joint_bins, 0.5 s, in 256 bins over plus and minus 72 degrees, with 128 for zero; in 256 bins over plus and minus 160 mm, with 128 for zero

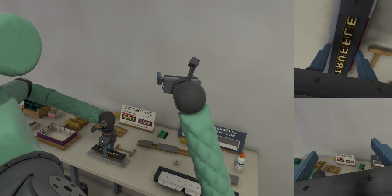R joints 45 25 -15 141 -126 72 22, 618 -66 592, 64 77 -7, 76 -64 -5, 110. L joints 59 66 -83 124 -114 79 -7, 573 315 44, 0 0 -100, 92 39 0, 51. Torso joints 766. Camera 24 -533 859, 63 65 -43, 73 -68 4

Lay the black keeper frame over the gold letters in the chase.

128 128 128 128 128 128 128 255 128 128 128 128 129 129 128 119 128
